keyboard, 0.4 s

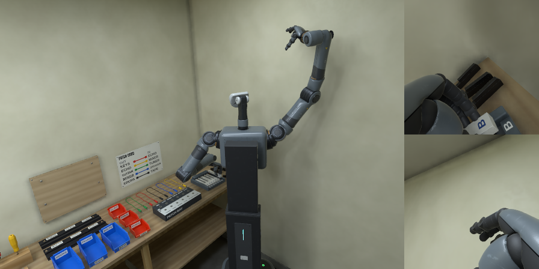R 510 -25 1566, -36 42 83, 27 -81 52, 96, tips 17 -13 122, 29 106 123, 6 107 125, -18 107 121. L 57 989 1881, 6 100 2, -72 6 -69, 16, tips 16 -29 123, 25 -61 125, 6 -62 124, -13 -42 56. Base. Camera 1916, -3 32 95, 100 8 0

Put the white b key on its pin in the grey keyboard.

L> a1 f14 x15
